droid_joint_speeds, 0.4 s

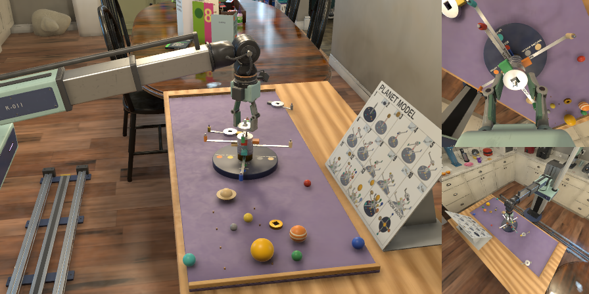R joints -2 98 172 180 0 -98 -43, 852 32 143, 0 0 -100, 72 -70 0, 46. Torso joints 612. Camera 594 -1371 819, 12 88 -47, 99 -14 -2

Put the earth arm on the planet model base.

[0.00, -0.05, -0.002, -0.002, 0.00, 0.05, 0.00, 0.62, 0.000]
